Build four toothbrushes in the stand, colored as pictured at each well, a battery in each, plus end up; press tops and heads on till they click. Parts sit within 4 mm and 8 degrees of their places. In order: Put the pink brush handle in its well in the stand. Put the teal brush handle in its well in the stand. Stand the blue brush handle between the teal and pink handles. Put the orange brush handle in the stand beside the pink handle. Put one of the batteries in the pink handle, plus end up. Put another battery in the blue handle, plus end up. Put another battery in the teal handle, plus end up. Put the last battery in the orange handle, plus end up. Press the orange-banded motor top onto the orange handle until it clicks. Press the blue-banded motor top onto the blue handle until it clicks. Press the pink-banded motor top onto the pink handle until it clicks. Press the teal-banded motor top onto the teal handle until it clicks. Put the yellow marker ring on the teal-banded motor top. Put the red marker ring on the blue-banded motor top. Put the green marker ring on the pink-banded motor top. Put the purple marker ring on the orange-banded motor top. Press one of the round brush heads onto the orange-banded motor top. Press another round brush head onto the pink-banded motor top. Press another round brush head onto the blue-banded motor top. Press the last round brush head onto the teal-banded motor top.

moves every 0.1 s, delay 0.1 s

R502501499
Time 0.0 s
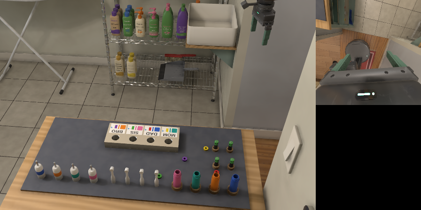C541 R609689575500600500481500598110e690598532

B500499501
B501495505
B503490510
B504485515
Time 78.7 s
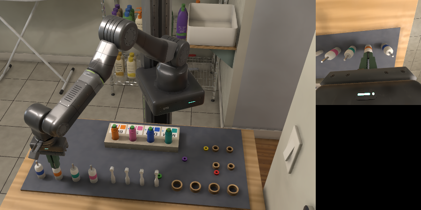C541 R410739441501600500401501510004e469640501

R504464504
R510459510
R522465520
R534476530
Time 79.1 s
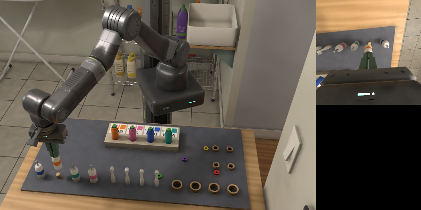C541 R414724445500600500401500510004e474630508

R542483536
R543485538
R543486538
R543487538
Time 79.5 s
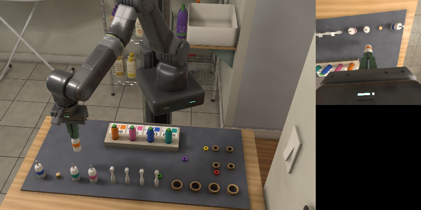C541 R430718459500600499401500510004e483618518

R543487538
R543487538
R541487536
R538489532
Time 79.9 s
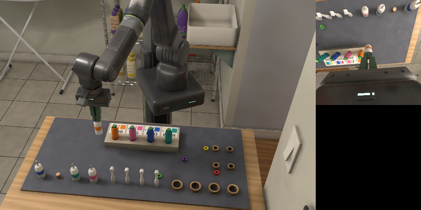C541 R448713474500600500401500510004e496606533

R528494525
R518499516
R509501507
hold
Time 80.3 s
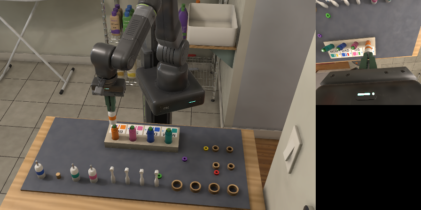C541 R458712484500600500401500510004e504601545

hold
hold
R501504502
R501509502
R501516502
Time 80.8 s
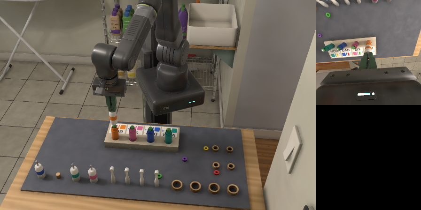C541 R459713484501600500401501510004e504601544

R501520501
R501516501
R500510501
R501510501
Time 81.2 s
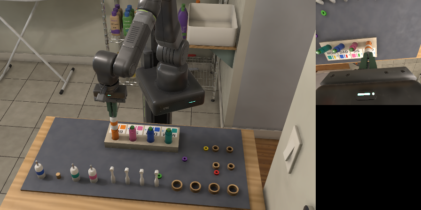C541 R459720484501600500401501510004e502603540

R501512501
R501514501
R501516501
R501517501
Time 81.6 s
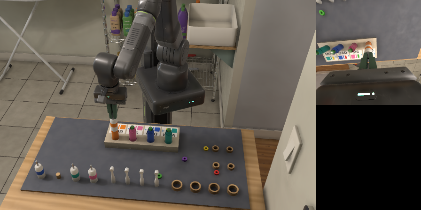C541 R458721484500600499401500510004e501603539

R501515501
R502505500
R502496500
R501493501
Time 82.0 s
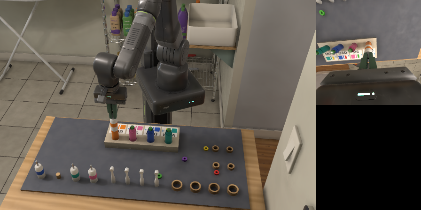C541 R458721484500600499401500510004e502603540

hold
R501497501
hold
hold
hold
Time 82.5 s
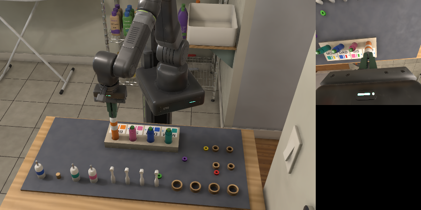C541 R458720484500600500401500510004e502602541

R501502501500500500525
R501505501
R501504501
hold
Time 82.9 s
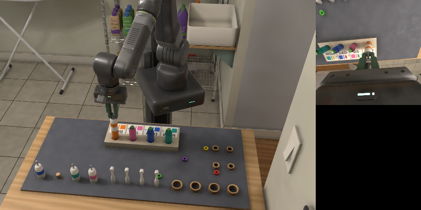C541 R458721484500600500401500510030e502603540

hold
R501499499
R498493492
R494488482
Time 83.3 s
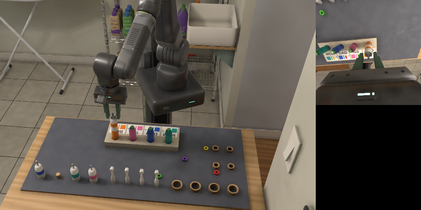C541 R458720482500600500401500510029e502603539

R481489473
R468495469
R457503470
R452509473
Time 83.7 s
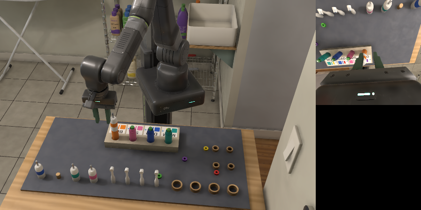C541 R448717472500600500401500510029e497606533

R450512475
R451512475
R451511475
R451511475
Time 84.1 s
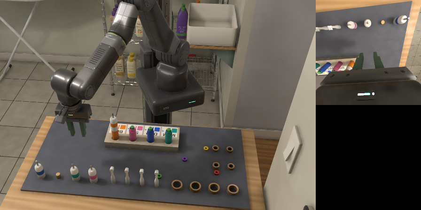C541 R424723459501600500401501510029e481620517

R451512475
R451512475
R453511477
R458510479
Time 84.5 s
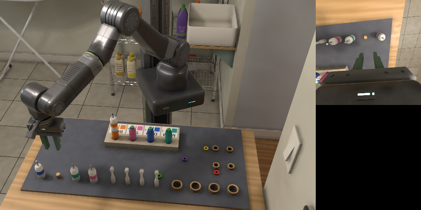C541 R406728449501600500401501510029e470632509

R470510485
R482509491
R492504497
hold
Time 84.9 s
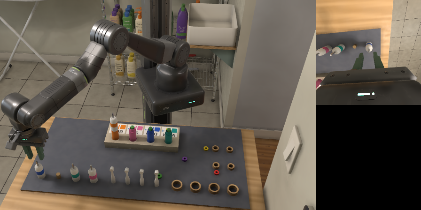C541 R394732443501600500401501510029e461646502

hold
R501499501
R501501501
R501511500
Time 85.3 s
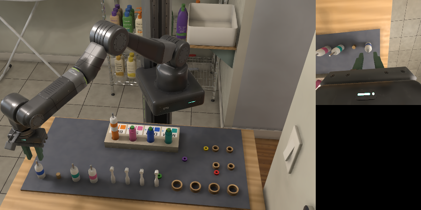C541 R394732443500600500401500510029e461647502

R501521500
R500521501
R500513501
R501505502
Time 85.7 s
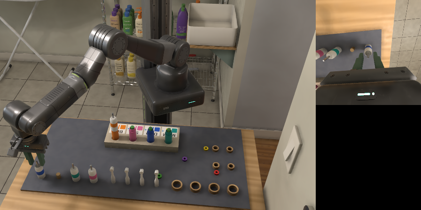C541 R394740443500600500401500510029e459650500

R501501501
hold
hold
R501499501500500500470
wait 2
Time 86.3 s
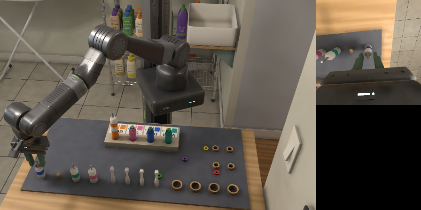C541 R394741443500600500401500510029e459650500

hold
hold
hold
R501497502
R501488502
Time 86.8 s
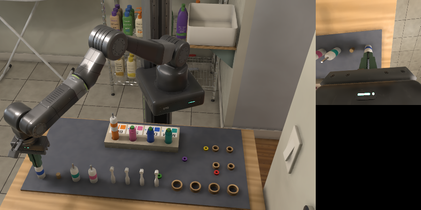C541 R394741443500600500401500510004e459650500

R501476501
R505462503
R513454505
R527458511
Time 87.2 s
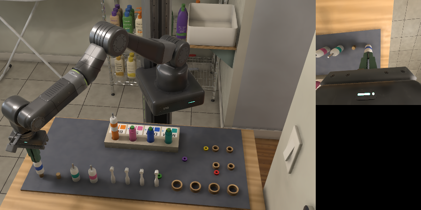C541 R395729443500600500401500510004e463643504

R539469516
R547480519
R551488519
R552492520
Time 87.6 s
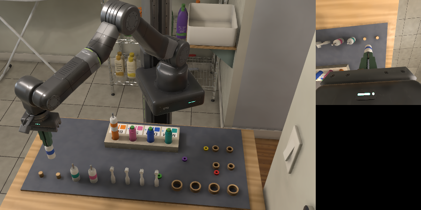C541 R409718449500600500401500510004e472629510

R552491520
R552491520
R552491520
R552491520
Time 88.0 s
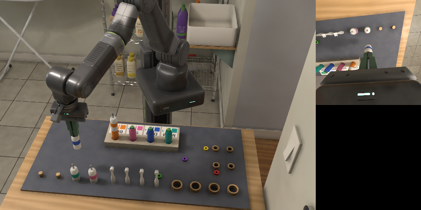C541 R434714458500600500401500510004e489613522

R552491520
R552491520
R552491520
R552491519
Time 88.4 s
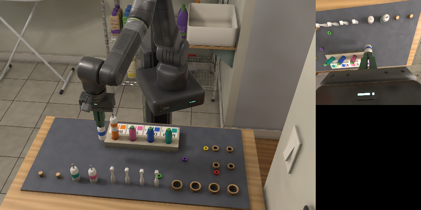C541 R453711465500600500401500510004e499607531

R552492519
R552492520
R552492520
R549497519
